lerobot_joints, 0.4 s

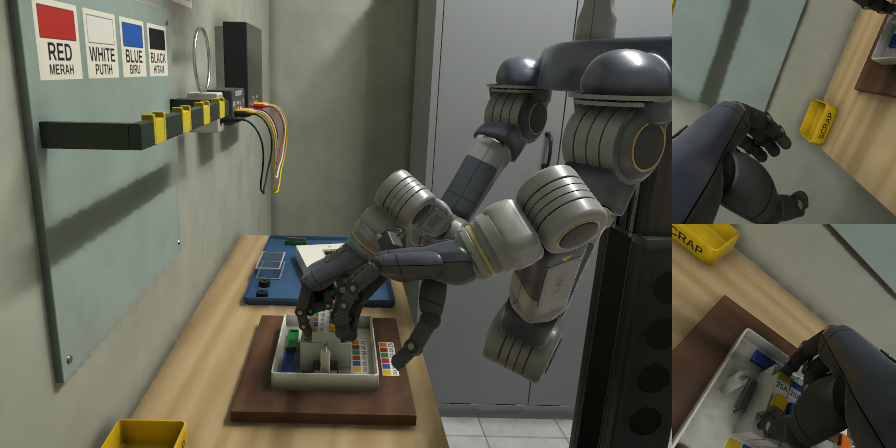R joints -38 47 -27 69 -13 -94 59, 470 177 93, 1 -1 -100, 100 -2 1, 26, tips 16 18 124, 15 73 125, 7 45 63, -10 43 56, -22 42 51. L joints 27 26 33 118 39 -106 -73, 415 424 197, 42 27 -86, -84 48 -26, 46, tips 15 -16 124, 21 -77 125, 4 -78 125, -12 -78 122, -27 -80 109. Torso joints 595. Base. Camera 468 980 483, -1 -96 -26, -100 1 2
{"right_j1.pos": -38.5, "right_j2.pos": 46.6, "right_j3.pos": -27.4, "right_j4.pos": 69.1, "right_j5.pos": -13.3, "right_j6.pos": -93.7, "right_j7.pos": 59.3, "right_grip.pos": 27, "right_thumb_x.pos": 15.8, "right_thumb_y.pos": 18.2, "right_thumb_z.pos": 124.4, "right_index_x.pos": 15.4, "right_index_y.pos": 72.6, "right_index_z.pos": 125.2, "right_middle_x.pos": 6.7, "right_middle_y.pos": 45.0, "right_middle_z.pos": 62.6, "right_ring_x.pos": -10.4, "right_ring_y.pos": 43.0, "right_ring_z.pos": 55.7, "right_little_x.pos": -22.2, "right_little_y.pos": 42.2, "right_little_z.pos": 50.8, "left_j1.pos": 27.1, "left_j2.pos": 25.8, "left_j3.pos": 33.0, "left_j4.pos": 118.2, "left_j5.pos": 39.0, "left_j6.pos": -106.3, "left_j7.pos": -73.3, "left_grip.pos": 48, "left_thumb_x.pos": 15.2, "left_thumb_y.pos": -16.3, "left_thumb_z.pos": 124.2, "left_index_x.pos": 21.0, "left_index_y.pos": -77.5, "left_index_z.pos": 125.2, "left_middle_x.pos": 4.1, "left_middle_y.pos": -77.7, "left_middle_z.pos": 124.9, "left_ring_x.pos": -12.4, "left_ring_y.pos": -78.4, "left_ring_z.pos": 121.7, "left_little_x.pos": -27.5, "left_little_y.pos": -80.3, "left_little_z.pos": 109.2, "t1.pos": 595.1, "forward.pos": 0.0, "left.pos": 0.0, "turn_left.pos": 0.0}

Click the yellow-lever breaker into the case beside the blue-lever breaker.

{"right_j1.pos": -31.7, "right_j2.pos": 42.7, "right_j3.pos": -28.2, "right_j4.pos": 86.0, "right_j5.pos": -9.9, "right_j6.pos": -91.7, "right_j7.pos": 45.9, "right_grip.pos": 39, "right_thumb_x.pos": 15.8, "right_thumb_y.pos": 7.8, "right_thumb_z.pos": 124.4, "right_index_x.pos": 15.4, "right_index_y.pos": 84.8, "right_index_z.pos": 125.1, "right_middle_x.pos": 6.7, "right_middle_y.pos": 44.0, "right_middle_z.pos": 67.6, "right_ring_x.pos": -10.4, "right_ring_y.pos": 41.0, "right_ring_z.pos": 59.7, "right_little_x.pos": -21.2, "right_little_y.pos": 40.2, "right_little_z.pos": 53.8, "left_j1.pos": 27.0, "left_j2.pos": 25.7, "left_j3.pos": 33.0, "left_j4.pos": 118.2, "left_j5.pos": 38.9, "left_j6.pos": -106.2, "left_j7.pos": -73.3, "left_grip.pos": 48, "left_thumb_x.pos": 15.4, "left_thumb_y.pos": -16.2, "left_thumb_z.pos": 124.2, "left_index_x.pos": 21.0, "left_index_y.pos": -76.8, "left_index_z.pos": 125.6, "left_middle_x.pos": 4.1, "left_middle_y.pos": -77.2, "left_middle_z.pos": 125.2, "left_ring_x.pos": -12.5, "left_ring_y.pos": -78.7, "left_ring_z.pos": 121.7, "left_little_x.pos": -27.4, "left_little_y.pos": -80.2, "left_little_z.pos": 109.2, "t1.pos": 595.3, "forward.pos": 0.0, "left.pos": 0.0, "turn_left.pos": 0.0}
